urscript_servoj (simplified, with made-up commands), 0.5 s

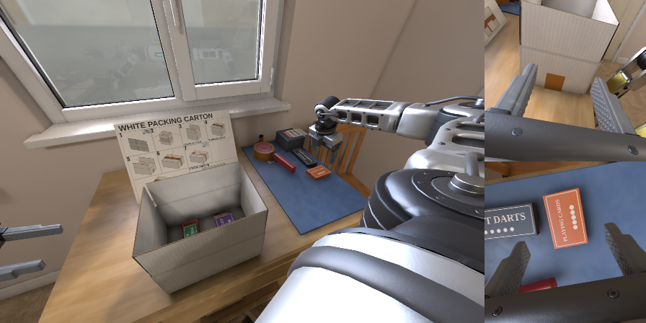R joints 80 97 -92 85 -106 80 97, 286 -663 128, -9 -29 -95, -96 29 0, 83. L joints 47 33 -35 70 123 -98 -82, 456 126 200, -34 -90 -26, -93 36 0, 60. Torso joints 386. Base. Head -42 38. Camera 104 -58 512, 59 -53 -62, -67 -74 0
right: servoj([1.4027, 1.6975, -1.6019, 1.4776, -1.8428, 1.4041, 1.6930])
right: rq_move(62)
left: servoj([0.8233, 0.5788, -0.6065, 1.2250, 2.1476, -1.7054, -1.4243])
left: rq_move(116)
set_torso([0.386])
set_base([0.000, 0.000, 0.0000])
set_head([-0.7305, 0.6635])

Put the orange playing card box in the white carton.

right: servoj([1.3841, 1.6736, -1.6287, 1.4001, -1.7428, 1.3493, 1.6516])
left: servoj([0.8240, 0.5778, -0.6072, 1.2241, 2.1471, -1.7056, -1.4239])
set_base([0.000, 0.000, -0.0001])
